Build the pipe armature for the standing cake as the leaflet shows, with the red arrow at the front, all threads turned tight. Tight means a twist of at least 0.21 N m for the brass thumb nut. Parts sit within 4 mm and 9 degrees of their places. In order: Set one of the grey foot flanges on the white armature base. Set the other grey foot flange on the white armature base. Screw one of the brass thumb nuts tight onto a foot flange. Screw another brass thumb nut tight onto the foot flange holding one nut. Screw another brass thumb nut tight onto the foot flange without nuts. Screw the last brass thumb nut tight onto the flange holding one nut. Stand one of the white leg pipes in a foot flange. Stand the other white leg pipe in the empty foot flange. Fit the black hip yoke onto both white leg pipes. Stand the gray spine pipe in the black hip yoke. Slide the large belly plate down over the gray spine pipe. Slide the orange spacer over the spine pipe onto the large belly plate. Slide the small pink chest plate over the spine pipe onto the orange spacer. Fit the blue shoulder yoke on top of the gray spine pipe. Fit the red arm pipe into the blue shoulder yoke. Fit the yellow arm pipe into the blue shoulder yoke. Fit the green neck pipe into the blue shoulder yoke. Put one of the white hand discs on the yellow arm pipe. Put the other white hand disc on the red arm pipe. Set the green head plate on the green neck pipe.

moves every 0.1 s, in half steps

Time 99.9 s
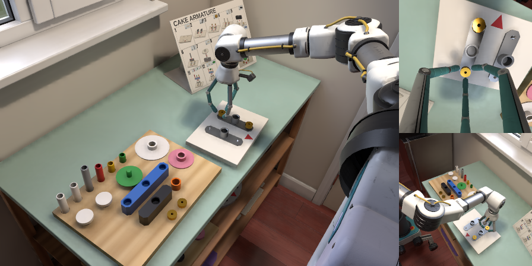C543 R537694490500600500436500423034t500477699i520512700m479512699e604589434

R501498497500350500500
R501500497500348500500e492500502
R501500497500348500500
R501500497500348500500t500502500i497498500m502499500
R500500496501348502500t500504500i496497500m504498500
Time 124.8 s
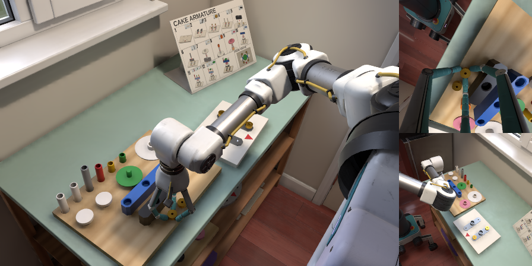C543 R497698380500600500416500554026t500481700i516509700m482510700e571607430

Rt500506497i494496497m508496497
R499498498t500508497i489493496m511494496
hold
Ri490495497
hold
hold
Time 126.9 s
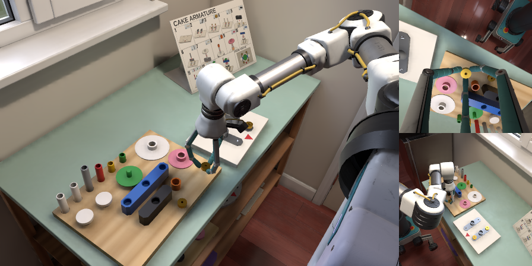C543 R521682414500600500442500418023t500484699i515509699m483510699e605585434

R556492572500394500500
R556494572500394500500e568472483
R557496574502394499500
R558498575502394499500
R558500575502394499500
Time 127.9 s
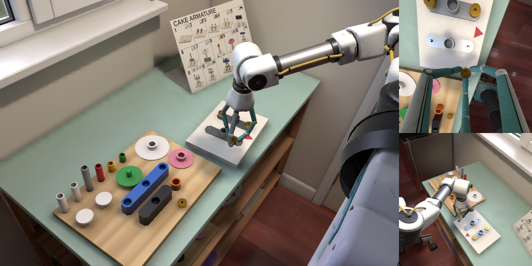C543 R543684444500600499568500427023t500484699i515509699m483510699e627579428

R546526559503430501500
R533526543503450501500i485494495m516493494
R525526529501468502500
R516520516
R508516507
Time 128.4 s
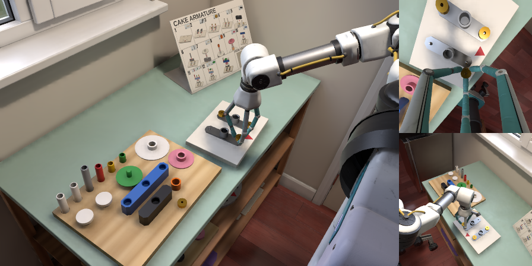C543 R549690452499600500586500449023t500484699i515509699m484510699e629579427

R504510503
hold
hold
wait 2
R499498503
R500500512i485495495m515492495
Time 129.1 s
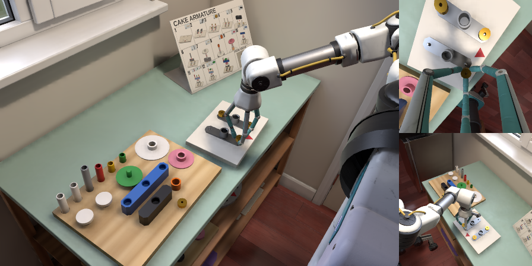C543 R549691453499600500586501449023t500484699i515509699m484510699e629579427

R500500516
R499502519
R500500516t500504499i489497497m511495497
R501502513
R501502506i489496497m512495496
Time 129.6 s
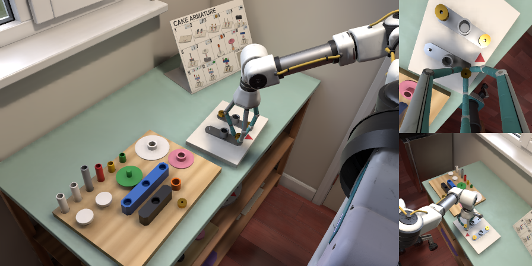C543 R549692456499600500586501449023t500484699i515510699m483510700e628579427

R501506502
R502508499
R501510497
R501510497
R501508497
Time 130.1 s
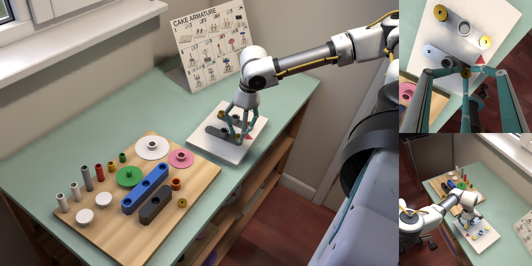C543 R549694457499600500586501449023t500484699i515511699m483511700e627580428

R501506497t500505499i488495496m514494496
hold
hold
R502500499500544500500t500508497i486493495m518492494
R502500499500588500500
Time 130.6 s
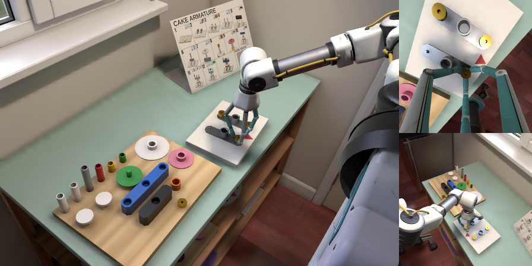C543 R549695457499600500584501446023t500484699i514510699m483511700e627580428

R503500498500626500500t500510497i483492494m520490493
R505498497500642500500t500511496i480491492m522488491
R505498497500648500500t500512496i477490491m524487490e499494503
R504498495499652498500i477491491
R504498495499652498500t500511497i480493493m520489493
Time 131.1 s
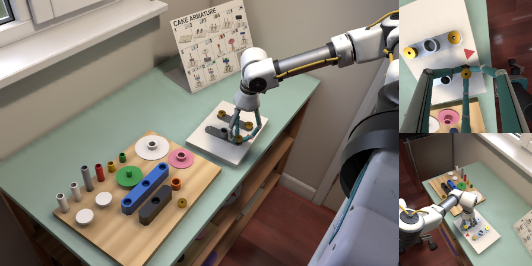C543 R550695457499600500512500401022t500485699i515509699m484511699e627580428

R503498494500652500500t500509497i482494494m518490493
R503498494500652500500t500507498i483495495m517491494
R501498493500652500500
R501498493500652500500
R499498494500652500500
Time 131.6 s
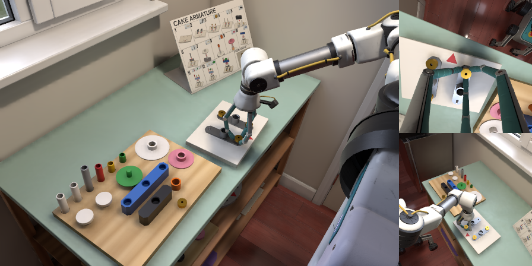C543 R550695456500600500423500437022t500485699i515510699m483511699e627580427

R499498494500652500500
R499498494500652500500
R497498495500652500500
R497498495500652500500
R497500495500652500500
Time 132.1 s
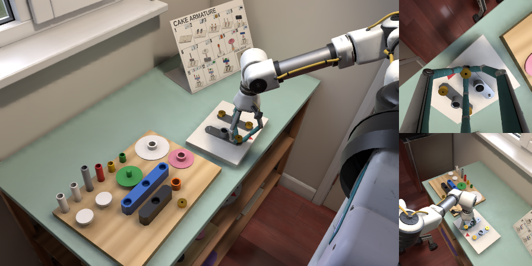C543 R550695456500600500402500521022t500484699i515510699m483511699e627580427

R495498496500652500500e493500504
R496498497500652500500
R496498497500654500500t500509497i481495493m520490493
R497498499500654500500t500511496i478494492m522489491
R497498499500652500500t500509497i481495493m520490493
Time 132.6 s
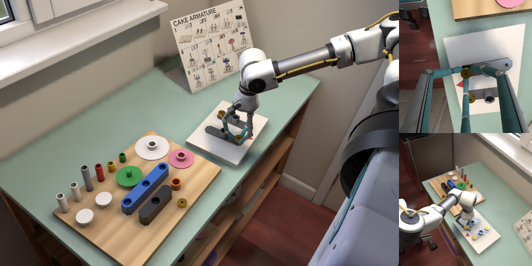C543 R549695455500600500475500597022t500485699i514510699m483511699e627581428

R497498499500652500500t500507498i483495494m518491494
R498498501500652500500
R498498501500652500500
R498498501500652500500e495500503
R498498501500652500500
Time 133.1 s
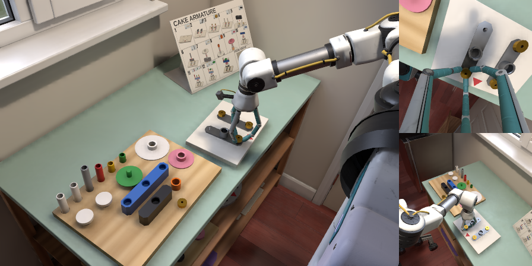C543 R549695456500600499568500573022t500484699i514510699m483511699e626581428

R499498503500644500500
R500498500502608499500
Rt500509497i481494493m520490492
R499498498502530499500t500511497i479493493m522489492
Rt500509497i481494493m520490492
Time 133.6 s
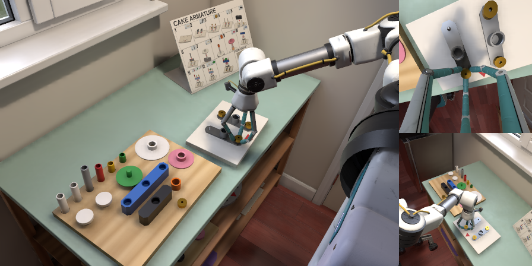C543 R549695456500600500599500516022t500485699i514510699m483511699e626581428

Rt500508498i483494494m519491493
Rt500509497i480493493m521490492
Rt500508498i482494494m519491493
Rt500507498i486495495m515492494
R502498499501496502500t500502500i495498499m505497499
R502496499500490500500t500499500i501500500m499500500
